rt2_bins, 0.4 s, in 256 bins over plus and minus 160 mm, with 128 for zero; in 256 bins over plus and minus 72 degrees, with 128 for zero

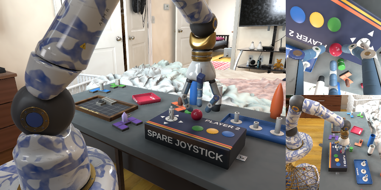R 420 -266 111, 1 0 -100, 43 90 0, 42, tips 0 -29 146, 26 15 146, -25 14 146. Base. Camera -249 -310 367, 90 31 -31, 32 -95 -4

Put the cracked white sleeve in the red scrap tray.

0 125 165 146 128 128 128 158 128 127 128 129 128 129 127 129 128 128 128 128
